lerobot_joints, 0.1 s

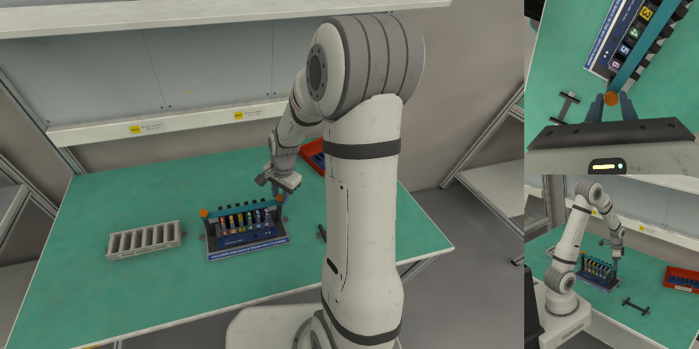R joints -8 25 122 -1 34 -127, 489 62 149, -1 -1 -100, 69 72 -1, 29. Torso joints 564. Base. Camera 3 146 775, 68 -4 -73, -5 -100 0
{"j1.pos": -8.4, "j2.pos": 24.6, "j3.pos": 122.2, "j4.pos": -0.7, "j5.pos": 33.7, "j6.pos": -127.4, "grip.pos": 26, "t1.pos": 564.5, "forward.pos": 0.0, "left.pos": 0.0, "turn_left.pos": 0.0}

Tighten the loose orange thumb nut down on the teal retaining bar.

{"j1.pos": -8.3, "j2.pos": 24.5, "j3.pos": 122.4, "j4.pos": -0.2, "j5.pos": 33.3, "j6.pos": -156.0, "grip.pos": 26, "t1.pos": 564.5, "forward.pos": -0.2, "left.pos": 0.0, "turn_left.pos": 0.0}
